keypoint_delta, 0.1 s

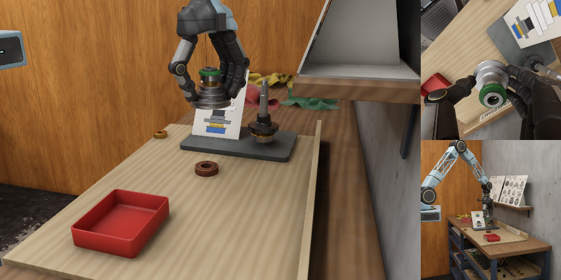R -7 181 759, 2 100 2, 86 -3 51, 66, tips 0 -43 175, 30 40 178, 0 46 179, -30 41 178. Camera 373, -1 37 93, 100 2 0

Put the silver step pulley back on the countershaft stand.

R537475527513499507488500492t500524494i500490498m500483497r500488497
